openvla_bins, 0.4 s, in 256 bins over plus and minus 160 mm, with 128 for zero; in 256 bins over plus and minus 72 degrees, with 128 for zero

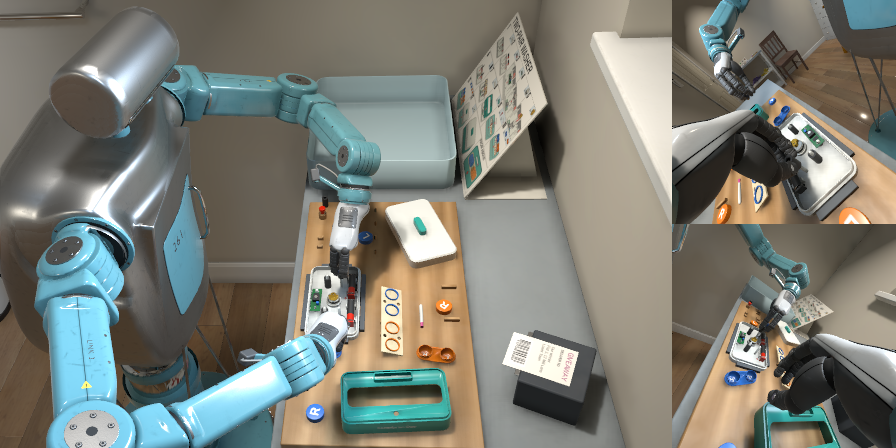R -12 217 1146, 7 54 84, 45 -77 46, 19, tips 15 30 124, 24 64 125, 6 64 126. L 11 87 1354, -1 76 65, 14 -64 76, 3, tips 15 -36 124, 24 -55 126, 6 -53 124. Base. Camera 1067, -5 -73 -68

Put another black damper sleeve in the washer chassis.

128 128 128 128 128 128 51 128 128 128 128 128 128 128 128 128 129 143 143 128 128 128 0 128 128 128 128 128 128 128 128 128 128 128 128
